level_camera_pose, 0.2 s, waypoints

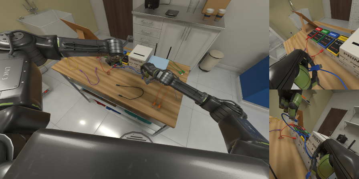R 52 483 462, -36 85 38, -33 -50 80, 0, tips 18 36 106, 20 49 107, 7 45 63, -10 43 56, -22 42 51. L -105 418 468, 20 97 15, 71 -4 -70, 3, tips 17 -33 107, 18 -58 108, 7 -46 63, -11 -43 56, -22 -42 51. Base. Head 7 57. Camera 603, 0 84 55, 100 0 0
R513621366464585538467450580000t500500500i500500500m500500500r500500500l500500500 L474605367520597515571496430003t500500500i500500500m500500500r500500500l500500500 B500500500 E500500

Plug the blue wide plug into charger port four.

Rt501510495i502490493l501499501 L471616370518596523581498442000t504478487i505521485l501501501
